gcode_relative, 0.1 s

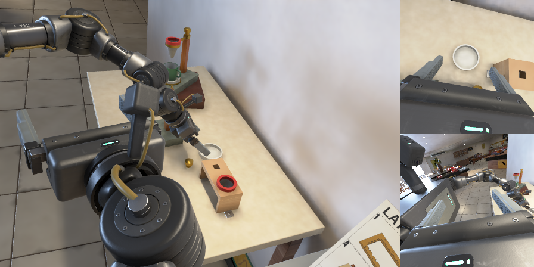R 339 -155 1314, -19 98 -7, 98 19 -5, 110. L 728 265 868, 66 -5 -75, -8 -100 0, 108. Base. Camera 323 -519 1567, 36 71 -61, 92 -36 13

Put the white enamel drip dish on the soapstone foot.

T2 G91 G1 X1.9 Y-1.0 Z-1.8
